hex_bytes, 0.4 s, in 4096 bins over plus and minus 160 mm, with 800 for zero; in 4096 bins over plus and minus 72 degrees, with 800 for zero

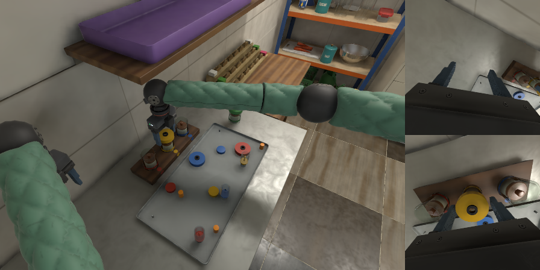R -152 625 586, 1 100 0, 54 0 84, 77. L -370 521 277, 0 100 0, 38 0 93, 75. Base. Camera 725, -1 73 69, 100 1 0

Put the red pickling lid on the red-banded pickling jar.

7E080D7178008008004D27FA7FE7FA80080080051D800800800
